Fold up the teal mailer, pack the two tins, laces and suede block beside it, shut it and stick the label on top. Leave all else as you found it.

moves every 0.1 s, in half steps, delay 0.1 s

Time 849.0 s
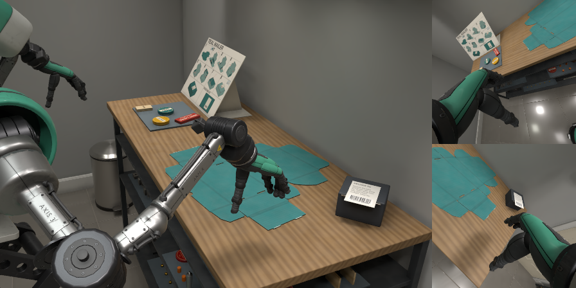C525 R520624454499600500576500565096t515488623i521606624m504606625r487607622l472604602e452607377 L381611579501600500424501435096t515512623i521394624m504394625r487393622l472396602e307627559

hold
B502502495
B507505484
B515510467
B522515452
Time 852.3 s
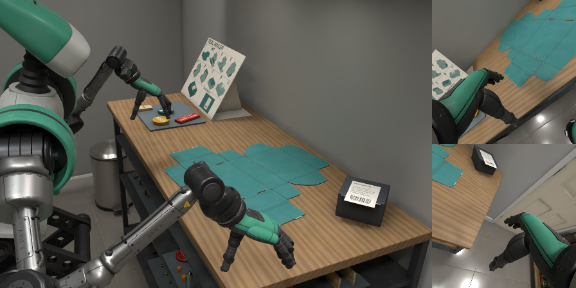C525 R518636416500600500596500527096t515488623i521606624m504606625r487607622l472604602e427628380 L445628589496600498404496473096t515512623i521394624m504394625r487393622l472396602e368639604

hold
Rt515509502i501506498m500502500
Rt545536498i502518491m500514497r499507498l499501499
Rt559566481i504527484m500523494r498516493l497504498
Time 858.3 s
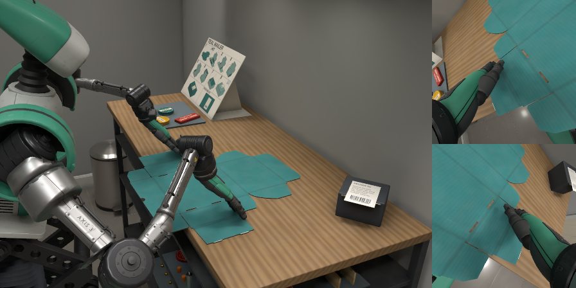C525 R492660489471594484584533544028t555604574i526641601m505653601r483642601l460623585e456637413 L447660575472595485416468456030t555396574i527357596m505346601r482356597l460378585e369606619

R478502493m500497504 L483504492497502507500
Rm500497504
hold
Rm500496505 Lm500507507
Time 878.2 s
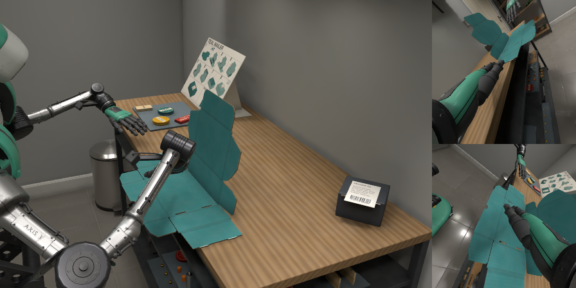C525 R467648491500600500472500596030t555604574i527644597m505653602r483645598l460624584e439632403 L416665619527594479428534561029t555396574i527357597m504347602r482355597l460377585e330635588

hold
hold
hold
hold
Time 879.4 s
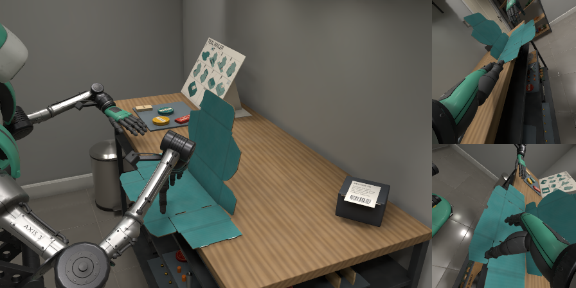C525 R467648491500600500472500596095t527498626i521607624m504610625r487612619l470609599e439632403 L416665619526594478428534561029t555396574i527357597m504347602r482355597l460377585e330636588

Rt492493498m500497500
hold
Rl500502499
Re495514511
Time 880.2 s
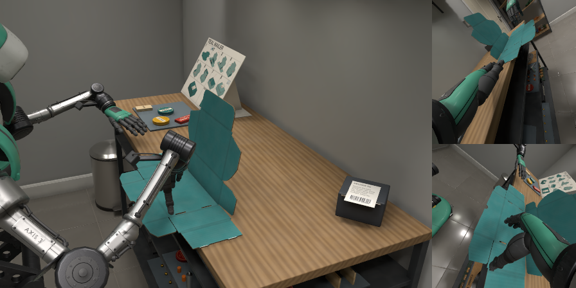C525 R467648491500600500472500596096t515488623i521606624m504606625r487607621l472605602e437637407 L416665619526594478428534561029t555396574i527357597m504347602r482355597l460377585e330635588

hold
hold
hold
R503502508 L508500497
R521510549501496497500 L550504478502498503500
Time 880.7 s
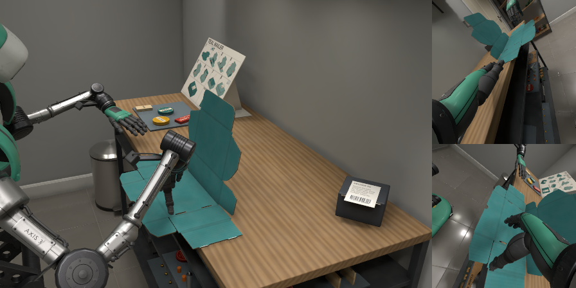C525 R467648492500600500472500596096t515488623i521606624m504606625r487607621l472605602e436639410 L416665618526594479428534561029t555396574i527357597m504347602r482355597l460377585e331636588

R541522593501490494500 L597508458506498508500
R554534608503490493500 L625510449507498510500
R556542597503492493500 L630510449507498510500
R547546567 L623510443508496509500
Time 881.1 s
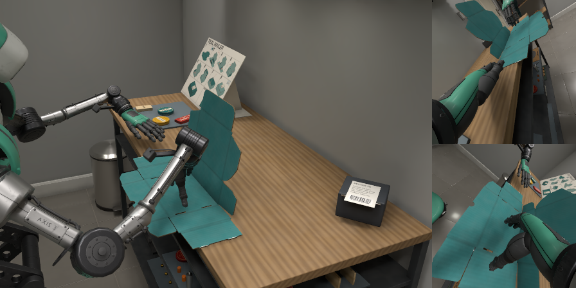C525 R476653509503600501467500594096t515488623i521606624m504606625r487607621l472605602e440637423 L435667611521596482426528561029t556396574i527357597m504347602r482355597l460377585e341636588

R537548540502498496500 L619510437507496507500
R521546517 L609516426505498504500
R509540506 L593520420504500502500
R502524499 L535516430
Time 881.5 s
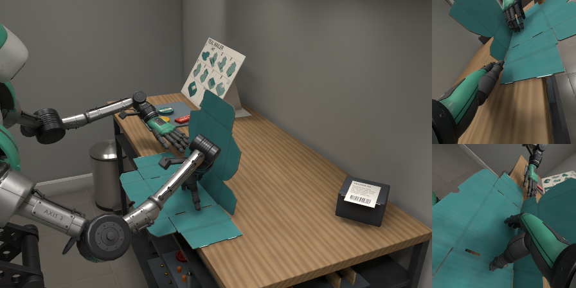C525 R482662517505600502465499594096t515488623i521606624m505606625r487607621l472605602e441635432 L459670597516598486424521561029t556396574i527357597m504347602r482355597l460377585e360636584

R499522498497500499500 L478506450
L450498461
L454492461500498500500
R501520497 L465492451500496500500
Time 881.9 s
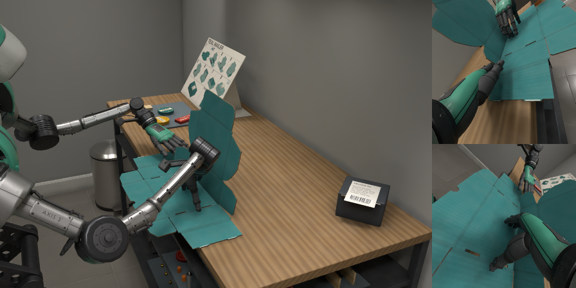C525 R482662517505600504465498594096t515487623i521606624m504605624r487607621l472605602e441636432 L455670586516598487424521561029t556396574i526357597m504347602r482355597l460377585e356641581

L471492442500494500500i502500500
Rm499501502 L475494430500488500500
L479496422500484500500i503500499
Rm499502502 L494496422498482501500
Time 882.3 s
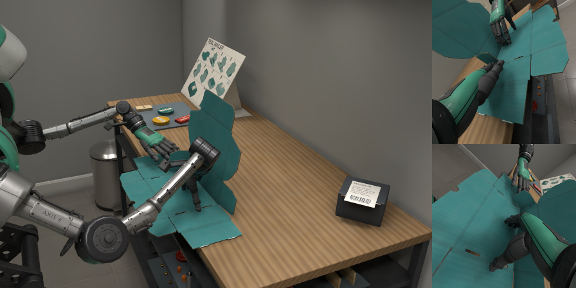C525 R482662517505600505465497594096t515487623i521606624m504606625r487607621l472605602e441636432 L448668571518598489418521554029t556396574i526357597m504347602r482355597l460377585e342646579

L508498430498482501500i502499499
Rm499502501 L524502438500484500500i500499500
L531506445500486500500
L534506458500488500500i499501501
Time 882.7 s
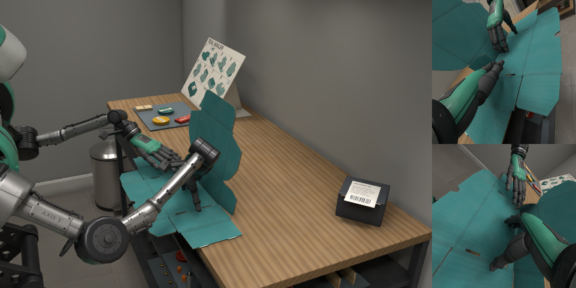C525 R482662517505600505465497594096t515488623i521606624m504606625r487607621l472605602e441636432 L451668559519598491413521544030t556396574i528356596m504348603r482355597l460377585e341649577

L529508468500490500500m501499499
Rt501501500 L521508481500494500500
Rm498502501 L512506489r501501501
L506502498500498500500r501501502
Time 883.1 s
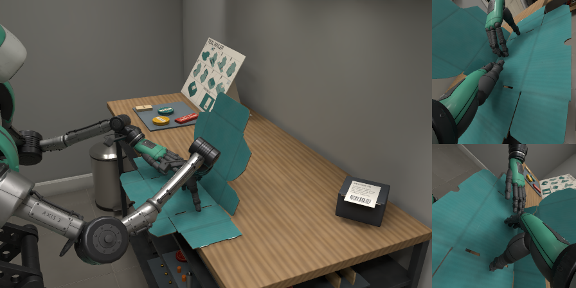C525 R482662517505600505465497594096t515488623i521606624m504606625r487607621l472605602e441636432 L455669553520598492410521539029t556396574i527357597m505347602r482356597l460377585e345651573

Rm498503501
hold
Rm499503501 L501502504r499499499
L491498516501506502500
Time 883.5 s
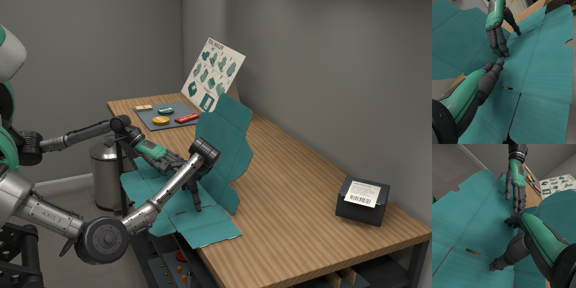C525 R482662517505600505465497594096t515488623i521606624m504606625r487607621l472605602e441636432 L456669553520598492410522538029t556396574i527357597m505347602r483356599l460377585e345651573

Rt502502500 L478494532501510502500
L470494549498514501500r499499499
Rt502503501 L467496558498518501500m499500500
Rt502503501 L476500569498520501500
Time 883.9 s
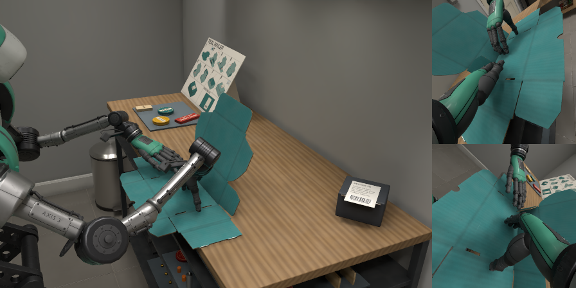C525 R482662517505600505465497594096t515488622i521606624m504607625r487607621l472605602e441636432 L451668560519598491413521545029t556396574i527357597m505347602r482355597l460377585e342649576

Rt502505501 L491504576498518501500r500501500
L509506581498518501500
Rt502504501 L518506577500518500500
L507500560500512500500
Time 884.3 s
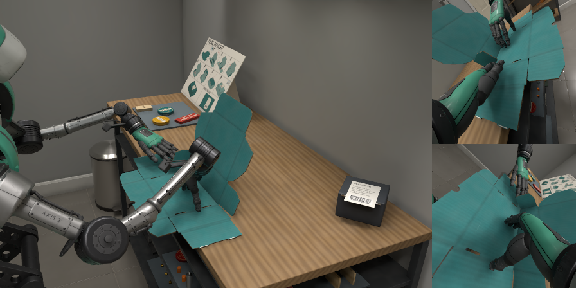C525 R482662516505600505465497594096t516490623i521606624m504607626r487607621l472605602e441636432 L449668575517598488420521557029t556396574i527357597m504347602r482356597l460377585e342645581

L491496540
L487496521
Rm498501500
hold
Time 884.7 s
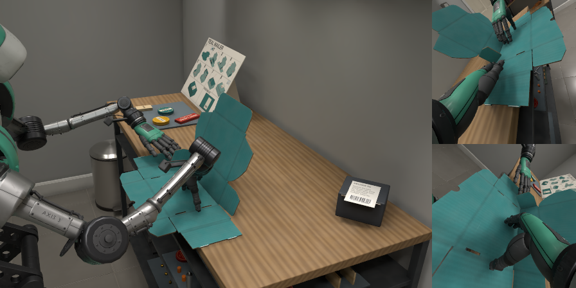C525 R482662517505600505465497594096t516489623i521606624m504607626r487607621l472605602e441636432 L448667582517598487422521559029t556396574i527357597m504347602r482356597l460377585e345642583

hold
Rt501503501
hold
L504504502
L505504504
hold
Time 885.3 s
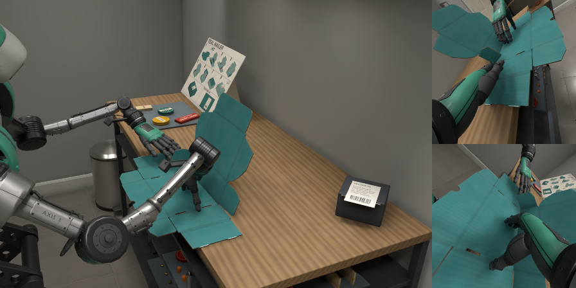C525 R482662517505600504465498594096t515489623i521606624m504607625r487607621l472605602e441636432 L448668582517598488422521559029t556396574i527357597m504347602r482356597l460377585e345642583

hold
hold
Rm499501501
hold
hold
hold
Rt500503500m499501502
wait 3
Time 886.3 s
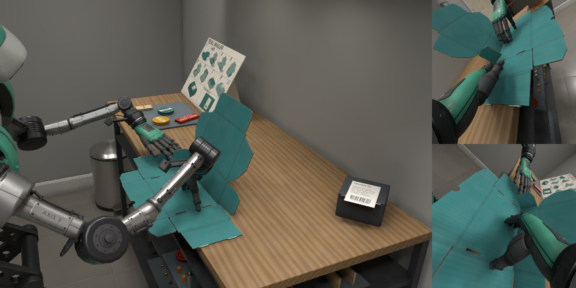C525 R482662517505600505465497594096t515490623i521606624m504607626r487607621l472605602e441636432 L448668582517598488422521559029t556396574i527357597m504347602r482356597l460377585e345642583

hold
Rm499500501
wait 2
Rm499500500
L528500513499504498500
L574496535496510498500
Rm499500501 L602494537495512496500
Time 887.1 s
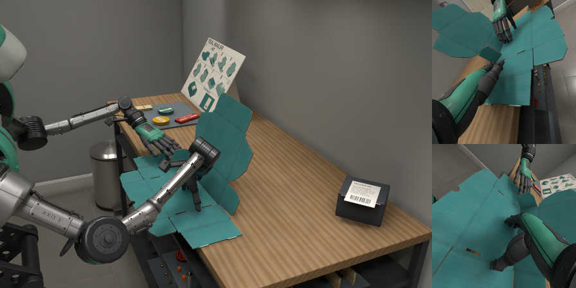C525 R482662517505600504465498594096t515490622i521606624m504607625r487607621l472605602e441636432 L450668583517598487423522560029t556396574i527357597m504347602r482356597l460377585e347642583

L603494520495512496500
Rt501503501 L579496492497508495500
L551496465499504496500
L522502454
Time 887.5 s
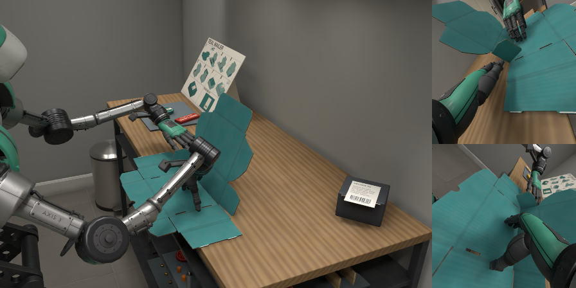C525 R482662517505600504465498594096t516490622i521606624m504607625r487607621l472605602e441636432 L469666587518597482429526565029t556396574i527357597m504347602r482356597l460377585e370634580

L499502460
L482502473
L476502482
L481502496
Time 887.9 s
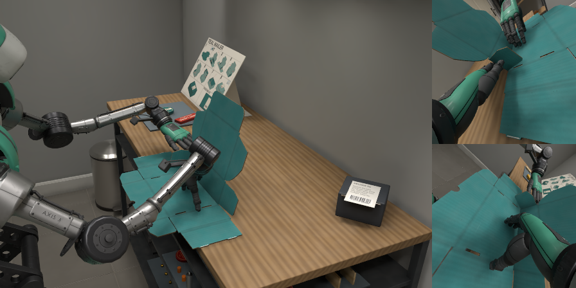C525 R482662517505600504465498594096t516490623i521606624m504606625r487607621l472605602e441636432 L470666579519597483429526565029t556396574i526357597m504347602r482356597l460377585e368638578

L488504515
L483502536
L468502556
L441502556501496502500
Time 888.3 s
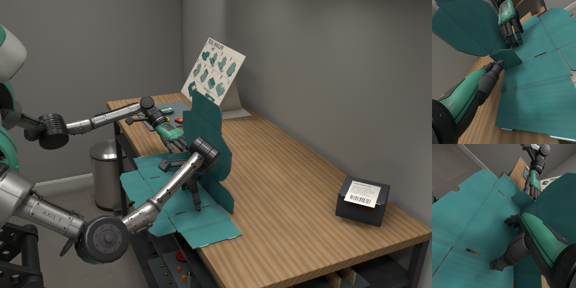C525 R482662517505600504465498594096t515490623i521606624m504607625r487607621l472605602e441636432 L466666581520596483429526565029t556396574i527357597m504347602r482356597l460377585e364639579

L414502541501492502500
Rt500502500 L394502514501488502500
L381502491501484502500
L379504471499484503500
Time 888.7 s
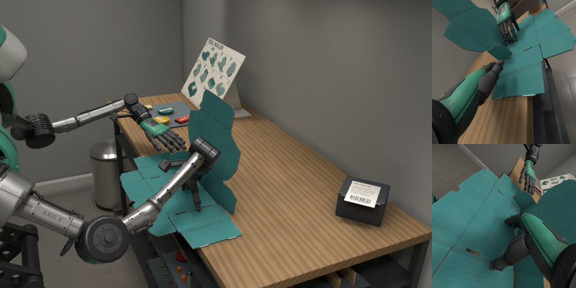C525 R482662517505600504465498594096t516490623i521606624m504606625r487607621l472605602e441636432 L449666589520597484426526562029t556396574i527357597m504347602r482356597l460377585e348641583

Rt500503501 L382506457498484501500
L392508443497486499500
L404512425495486496500
L412516409493486493500
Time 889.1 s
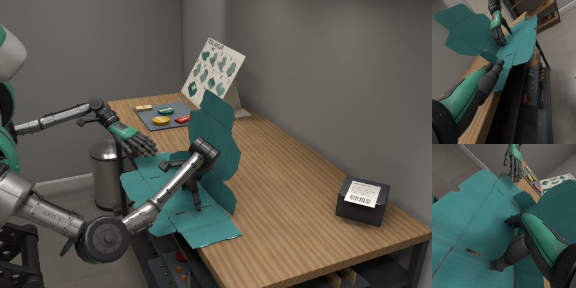C525 R482662517505600504465498594096t515489622i521606624m504606625r487607621l472605602e441636432 L424666581523596487419526552029t556396574i527357597m504347602r482356597l460377585e317642579

L416518400493486490500
L426524398493488490500
L440534396494488492500
L458548395494488492500
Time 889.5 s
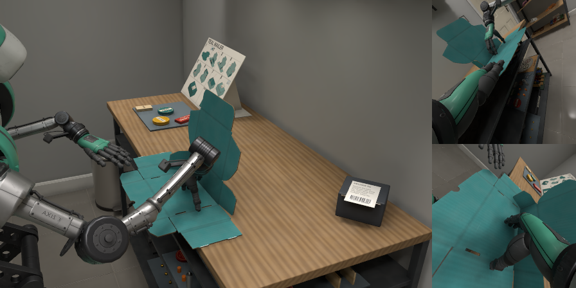C525 R482662517505600504465498594096t515490623i521606624m504606625r487607621l472605602e441636432 L407669561531594485417535543029t556396574i527357597m504347602r482356597l460377585e294644559

L477562395496488493500e454492389
L503564397497490495500e482504406
L529558403495492496500e509520427
Rt501502500 L557542416e539542447
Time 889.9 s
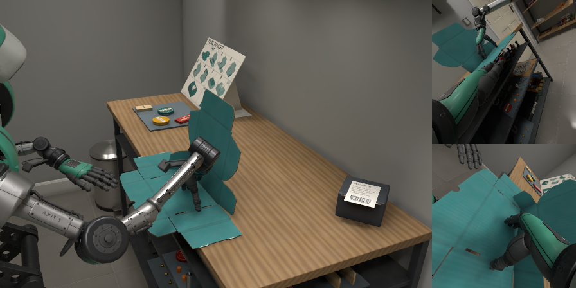C525 R482662517505600504465498594096t515490623i521606624m504606625r487607621l472605602e441636432 L402680539538591486415541534029t556396574i527357597m504347602r482356597l460377585e284643536

L585524433e572564461
L581500455500502500500e573558475
Rm499500502 L541476479
Rt501503501m499500502 L509460496
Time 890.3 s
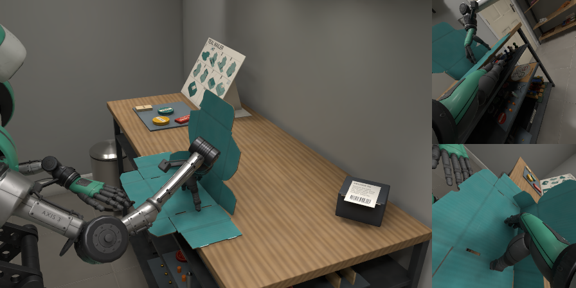C525 R482662517505600504465498594096t516490622i521606624m504607625r487607621l472605602e441636432 L417684524539591485415542533029t556396574i527357597m504347602r482356597l460377585e297654527

L504450502r500499499e502502525
Rm499500501 L514446507r500499499e512508535
L525446512r500498499e527518530
Rt501502501 L533450516l500499499
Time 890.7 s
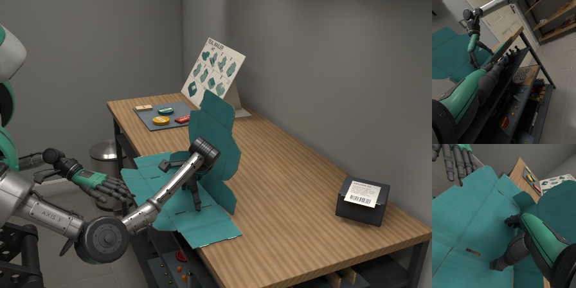C525 R482662517505600505465497594096t515490623i521606624m504606626r487607621l472605602e441636432 L418676524539591485415542533029t556396574i527357597m504347602r482357599l460378586e298655530

L542458520r500498498l500498498
Rt500502500 L549466522500500500500r500498498
Rm502500501 L554476526502500503500l500497497
L552484527504500509500r499497497
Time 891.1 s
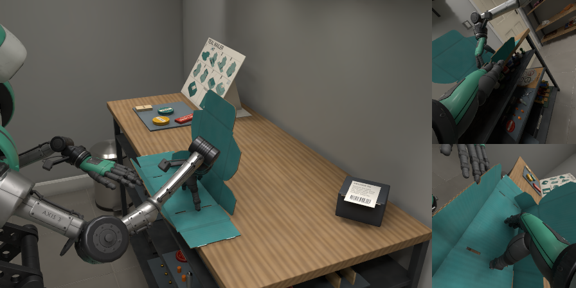C525 R482662517506600504465498594096t516491623i521606624m502607626r487607621l472605602e441636432 L425667527539591485415542532029t556396574i527357597m504347602r484358601l460379587e308660535

Rm503499500 L550492527506500516500l500498497e584522528
Rt500502501m504499500 L544498526508500519500r497497496l500498497e580516526
L537504523508500519500r496497496l499499498
Rm504498501 L529510519506498516500r495496495l499499499
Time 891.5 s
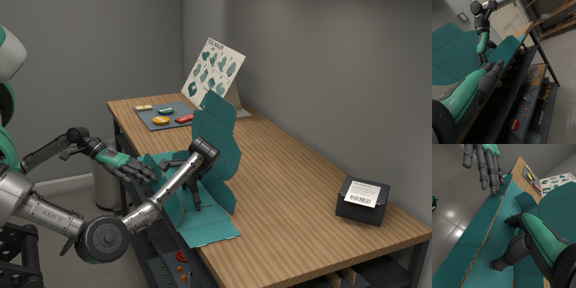C525 R482662517506600504466498594096t516491623i521606624m502607625r487607621l472605602e441636432 L434665532531594488412533534029t556396574i527357597m504347602r486357600l461377586e324664541

Rt499501500m504498501 L522518514r494496495
Rm505498501 L517520510r494497496
L512520507r493497496l500499498
Rm505497502 L509520506
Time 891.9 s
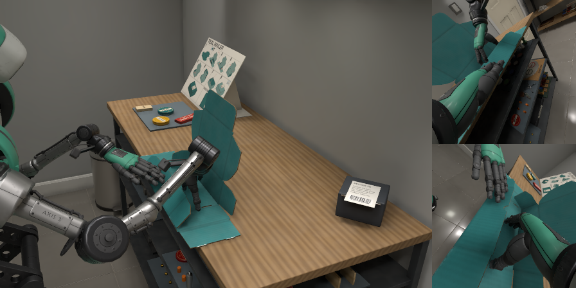C525 R482662517506600504466499594096t516491623i521606624m503608625r487607621l472605602e441636432 L438667535526596491410527535030t556396574i527357597m504346601r485352594l460376585e330665543

L506520506r492500499
Lm500502502r492502501l500500499
Lm500502503r492503502
Rm503495501 L505514504r492503502
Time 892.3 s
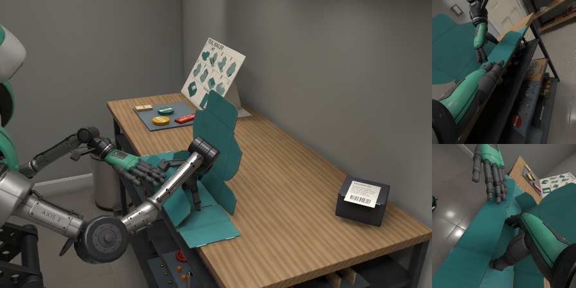C525 R482662517506600504466498594096t515491623i521606624m505608625r487607621l472605602e441636432 L438668535528596491411529535030t556396574i527357597m504345600r484350592l460378586e329664543

Rm502495501 Lm500502503r492503502
Lr493504503
Rm501495502 L504514507m500503503r493504503l499498497
Rt501502501 Lr493505504
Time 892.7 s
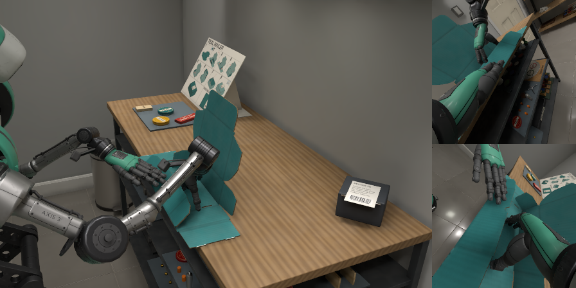C525 R482662517506600504466498594096t515491623i521606624m506608625r487607621l472605602e441636432 L438668535529595491411530535030t556396574i527357597m504346601r483352593l461379588e329664543

Rm501494502 L504516507m500502502r493505503
Rm500494502 Lm500502503
Rt501501500 L504516507r492503501
Rm500494502 Lr493506505l500498498
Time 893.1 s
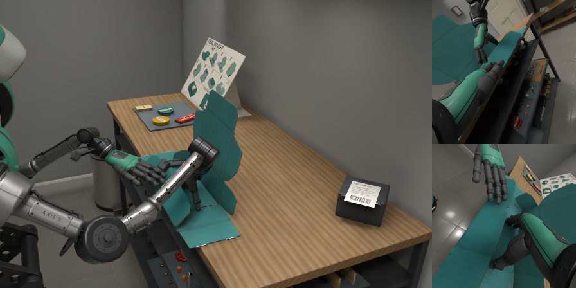C525 R482662517506600504465498594096t515491623i521606624m505607625r487607621l472605602e441636432 L438668535529595491411530536030t556396574i527357597m505346601r482352591l460379587e329664543

Rt502501500 Lm499502502
Rm500494502 Lm499503503r493506506l500498497
Lm499502502r494506507l499498497
Rm500493502 Lm499503502r494507508
